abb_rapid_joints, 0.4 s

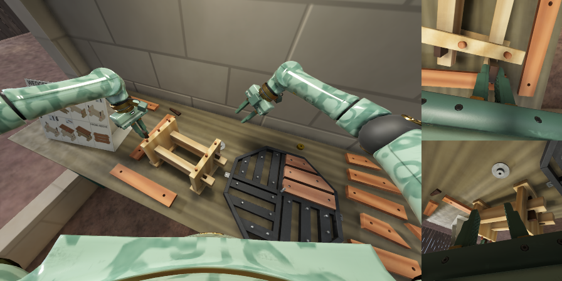R joints 75 30 -72 67 126 -86 109, 569 -116 202, -1 57 -82, -82 -48 -32, 40. L joints 86 51 -95 87 125 -93 -58, 486 285 175, -10 -17 -98, -87 50 0, 10. Torso joints 408. Base. Camera 118 2 617, 61 2 -80, 3 -100 0
T_ROB_R: MoveAbsJ [74.6,29.9,-72.2,66.8,126.3,-85.7,109.4], vmax, fine, tool0;
T_ROB_R: g_MoveTo 40.2;
T_ROB_L: MoveAbsJ [86.3,51.0,-94.7,87.0,125.1,-93.2,-57.7], vmax, fine, tool0;
T_ROB_L: g_MoveTo 10.5;
Set_torso [407.8];
Set_base [0.0,0.0,0.0];

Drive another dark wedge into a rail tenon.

T_ROB_R: MoveAbsJ [74.7,29.7,-72.2,66.5,126.3,-85.8,109.3], vmax, fine, tool0;
T_ROB_L: MoveAbsJ [85.3,50.7,-94.6,86.4,124.2,-92.3,-58.4], vmax, fine, tool0;
T_ROB_L: g_MoveTo 0.0;
Set_base [0.0,0.1,0.0];
